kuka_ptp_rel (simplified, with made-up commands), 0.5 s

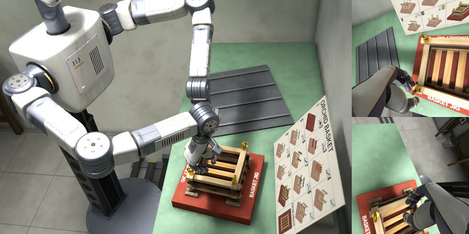R joints 82 16 -90 73 -92 93 8, 587 -39 225, 27 40 -88, -60 -65 -47, 18, tips 15 31 123, 23 64 125, 6 64 125, -10 41 65, -21 39 59. L joints 100 27 -124 102 -91 68 -50, 487 110 185, -31 -36 -88, -46 -76 47, 22, tips 17 -27 125, 23 -68 126, 6 -62 124, -10 -42 60, -22 -40 54. Torso joints 843. Base. Camera 968 -679 1198, -43 57 -70, 86 49 -12

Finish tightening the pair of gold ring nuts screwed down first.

R: PTP_REL {A1 0.85, A2 5.44, A3 -3.77, A4 13.68, A5 -5.25, A6 -1.37, A7 -30.92}
R: GRIP(17.7)
R: SET_thumb({thumb_x -0.3, thumb_y -3.2, thumb_z 0.6})
R: SET_index({index_x -0.1, index_y -0.2, index_z 0.2})
R: SET_middle({middle_x 0.2, middle_y 0.5, middle_z 0.1})
R: SET_ring({ring_x 0.1, ring_y -0.5, ring_z 0.5})
R: SET_little({little_x 0.5, little_y 0.6, little_z 0.2})
L: PTP_REL {A1 2.23, A2 -0.16, A3 1.99, A4 -5.37, A5 7.12, A6 4.03, A7 9.26}
L: GRIP(23.4)
L: SET_middle({middle_x -0.1, middle_y -1.1, middle_z 0.2})
L: SET_ring({ring_x 0.1, ring_y 2.5, ring_z 4.3})
L: SET_little({little_x 0.6, little_y 1.6, little_z 2.4})
